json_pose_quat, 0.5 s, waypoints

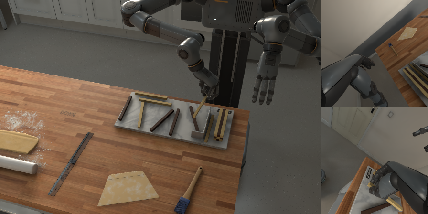R 496 -39 1009, 5 -7 -100, 19 98 -6, 6, tips 16 36 123, 25 59 125, 6 59 125, -13 42 59. L 605 155 1171, 0 0 -100, -100 0 0, 96, tips 17 13 122, 29 -106 123, 6 -107 125, -18 -107 121. Base. Camera 1592 79 1979, -69 -20 -69, -27 96 -2
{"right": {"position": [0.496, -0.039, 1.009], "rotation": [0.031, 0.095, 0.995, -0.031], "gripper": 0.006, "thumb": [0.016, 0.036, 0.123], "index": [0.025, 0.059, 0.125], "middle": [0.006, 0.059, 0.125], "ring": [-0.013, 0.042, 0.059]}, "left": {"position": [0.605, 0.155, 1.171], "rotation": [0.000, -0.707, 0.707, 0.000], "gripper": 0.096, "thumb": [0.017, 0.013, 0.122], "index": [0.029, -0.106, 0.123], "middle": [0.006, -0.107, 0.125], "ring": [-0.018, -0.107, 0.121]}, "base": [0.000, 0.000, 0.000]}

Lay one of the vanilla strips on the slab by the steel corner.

{"right": {"position": [0.497, -0.032, 0.998], "rotation": [0.033, -0.008, 0.999, -0.028], "gripper": 0.000, "thumb": [0.017, 0.043, 0.121], "index": [0.025, 0.055, 0.124], "middle": [0.006, 0.055, 0.123], "ring": [-0.013, 0.041, 0.060]}, "left": {"position": [0.605, 0.155, 1.170]}}
